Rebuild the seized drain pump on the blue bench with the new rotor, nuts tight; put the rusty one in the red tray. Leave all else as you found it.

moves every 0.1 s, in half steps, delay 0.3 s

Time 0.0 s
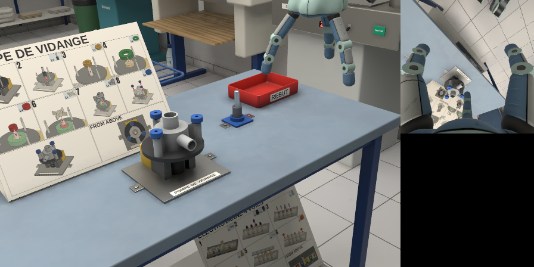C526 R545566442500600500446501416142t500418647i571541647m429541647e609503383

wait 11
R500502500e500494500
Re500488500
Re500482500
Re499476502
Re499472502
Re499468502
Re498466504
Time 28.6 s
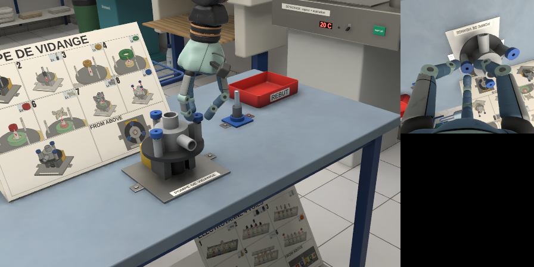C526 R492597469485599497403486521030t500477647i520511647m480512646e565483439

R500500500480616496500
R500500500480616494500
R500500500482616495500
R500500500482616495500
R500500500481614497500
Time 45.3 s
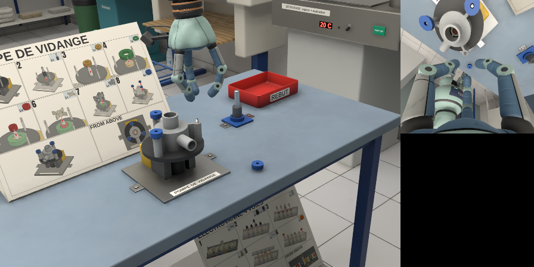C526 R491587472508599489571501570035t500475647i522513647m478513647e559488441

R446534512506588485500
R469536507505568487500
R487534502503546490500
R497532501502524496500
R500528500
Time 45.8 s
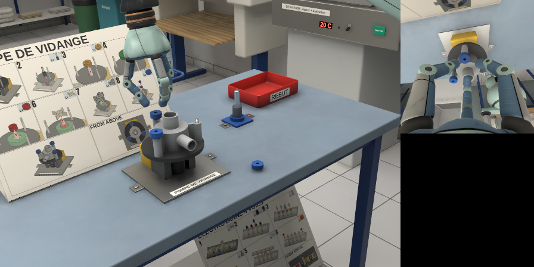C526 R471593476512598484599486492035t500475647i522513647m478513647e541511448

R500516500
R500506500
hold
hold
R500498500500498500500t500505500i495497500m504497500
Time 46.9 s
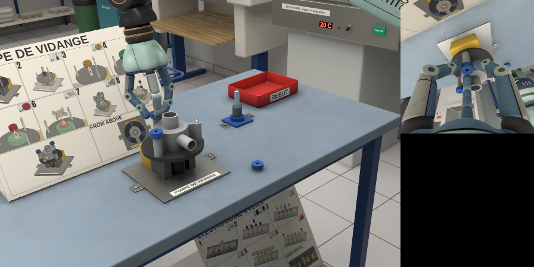C526 R470599476513598483597484480026t500479647i518511647m482510647e538516449

R501500503484384521500t500507498i494495496m506497496
R499500502485384519500t500510496i490492494m510495494
R499500502487384520500t500511496i489491494m511494495
R499498502485386519500m510495495
R499498502484384521500i491491495
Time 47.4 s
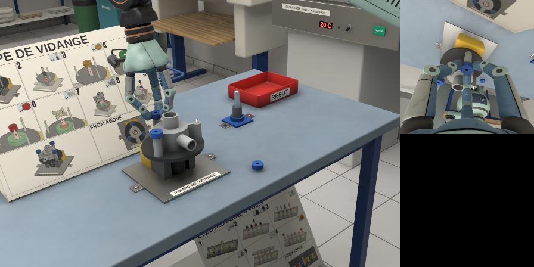C526 R471599477513598484582499557021t500480647i515511647m485508647e538516449

R499500502484384521500
R500498500485386519500t500511495m509496496
R498498499485384519500
R498500499485384519500
R498498499485384519500
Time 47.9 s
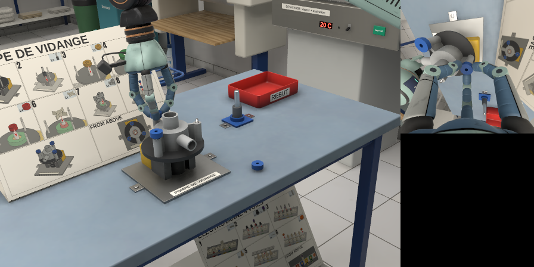C526 R470599477512598484487518598019t500480647i514511646m486507645e538516449

R498498499485386519500i491491494m507496497
R499500497485384519500
R501500498485382519500
R501500498486384518500
R501500498486386518500
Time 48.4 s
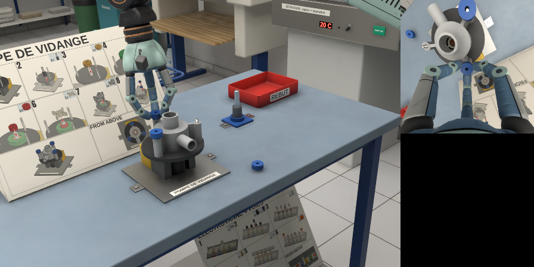C526 R470599477512598484406517531019t500480647i514510647m487507645e538516449

R501500498485382519500t500511495i490490494m505495498
R501500498485384519500
R501500498485384519500
R501500498485384519500
R501500498486384518500
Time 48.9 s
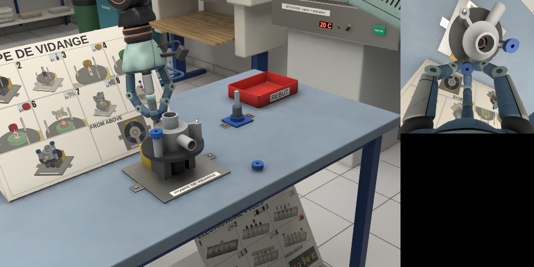C526 R470599477512598485429498430019t500481647i515511647m487508645e538516449

R501500498486384518500
R503500499485384519500
R502500501486392518500
R500500500493432510500t500509496i490489493m508493496
R500500500496474503500
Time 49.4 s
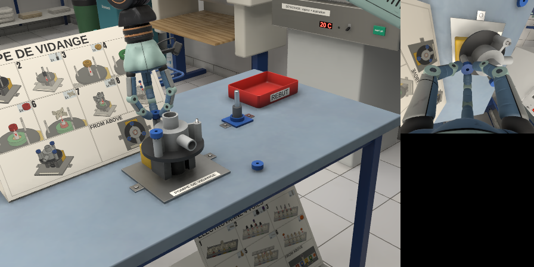C526 R470599476512598485530482406019t500482646i515511647m486509646e538516449

hold
hold
R502500501500502500500t500507497i493492495m506495496
R501502503t500502499i498497499m502498499
R501500503500504500500t500499500i501501500m499501500
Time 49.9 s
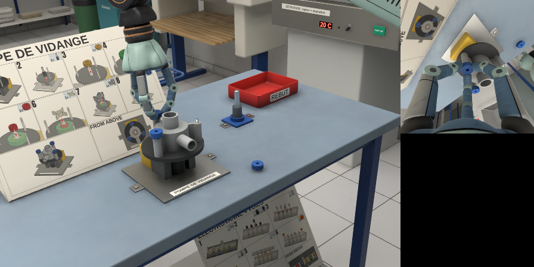C526 R470599476512598485575481436019t500482646i514511647m485509647e538515449

R501498503501514498500t500497500i503501500m497501500
R499496502505552491500t500496500i504502500m497501500
R500492500511592483500i503501500
R500494500515612481500t500499500
R500498500515618481500i502500500m498501500
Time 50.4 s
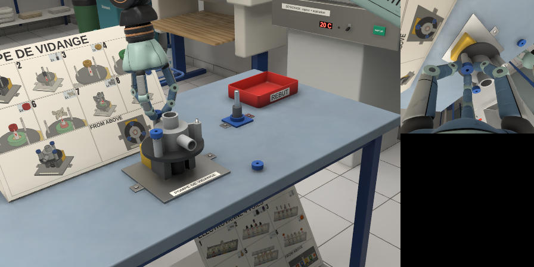C526 R470599477512598485571481432023t500480646i515513647m483511647e539515449

R500500500514616482500i502499500
R500500500512614481500t500499501
R500500500512614481500i501499500
R500500500515614481500
R500500500515616481500i500499499
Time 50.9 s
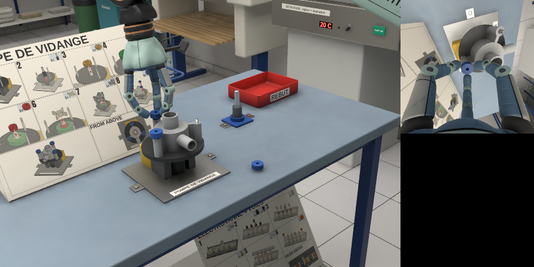C526 R470598477512598485479488403029t500478646i519513647m480512647e539515449

R500500500514616482500
R500500500512618481500
R500500500512616481500
R500500500515614481500
R500500500515616481500
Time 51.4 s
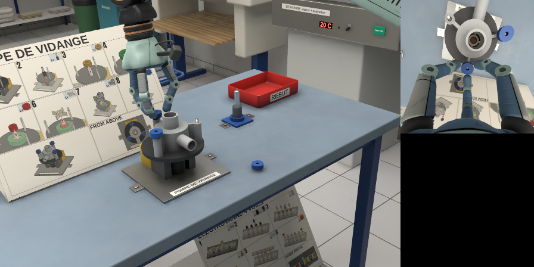C526 R470598477512598485404508474030t500477647i519512646m480512647e538515449

R500500500514616482500
R500500500514616482500
R500500500515618481500
R500500500512616481500
R500500500514616482500
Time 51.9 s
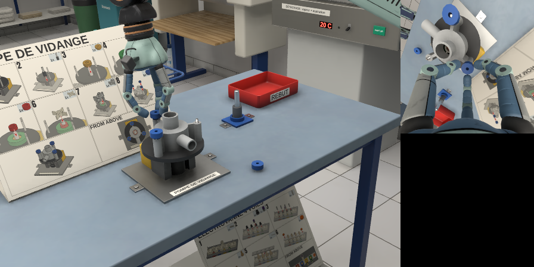C526 R470598477512598485435520573030t500477647i520512646m480512647e538515449

R500500500515618481500
R500500500515616481500
R500500500514614482500
R500502500514614482500
R500504500514616482500
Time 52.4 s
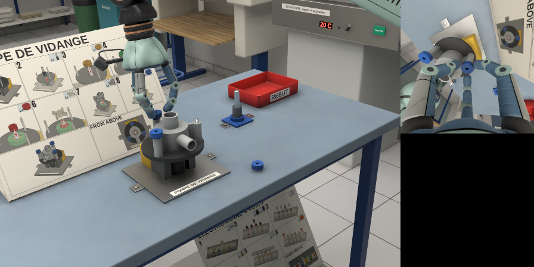C526 R470598477512598485539510591030t500477647i520512646m480512647e538515449

R500506500515616481500
R500506500512608481500
R498504499508570489500
hold
hold
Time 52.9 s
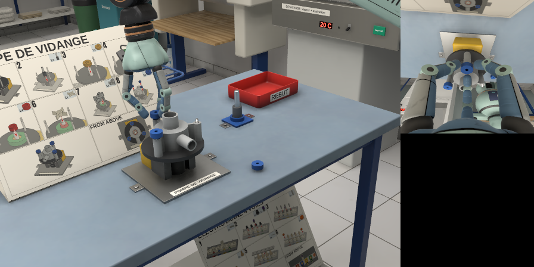C526 R470598477512598485599489509030t500477647i520512646m480512647e538515449

R500500500500500500500
hold
Rt500506500i497498501m505497500
R500500500500498500500
R502500501499496502500t500506499i496498500m505496499
R502500501499494502500t500501499i495497499m501499499
R502500501499486502500i495497499
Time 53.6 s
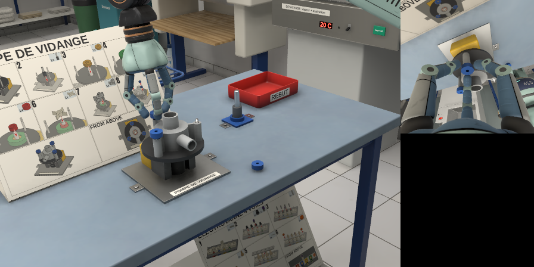C526 R470599477512598485596485477028t500478647i519511646m480512647e538516449

R500500500494448508500t500502499i499499499m503499498
R500500500488406514500t500506498i496497498m508496497
R500500500486388518500t500509497i493494496m513494495
R500500500485384519500t500510496i490493495m515494494
R500500500485386519500m514494494
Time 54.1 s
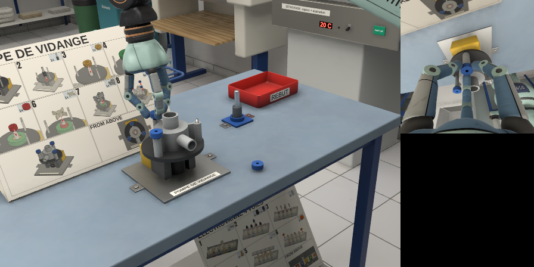C526 R470599477512598485599487497023t500481647i515510647m481509647e538515449

R500500500487382520500
R500500500487384520500t500510496i491493495m513495494
R500500500486386518500
R500500500486384518500
R500500500485384519500
